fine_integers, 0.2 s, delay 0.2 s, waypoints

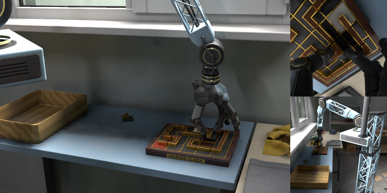R 747 -25 63, 3 4 -100, 99 -12 2, 19, tips 0 -22 176, 30 95 176, 0 21 178, -30 94 176. Camera -61 -992 624, 47 82 -33, 86 -51 -3
74722,-2520,6335,-23477,-20716,-751,1946,0,-2220,17583,3034,9505,17586,0,2055,17761,-3034,9441,17631

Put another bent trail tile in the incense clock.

74721,-2517,5135,-23478,-20733,-777,498,0,-1388,17329,3034,9469,17602,0,811,17316,-3034,9448,17624
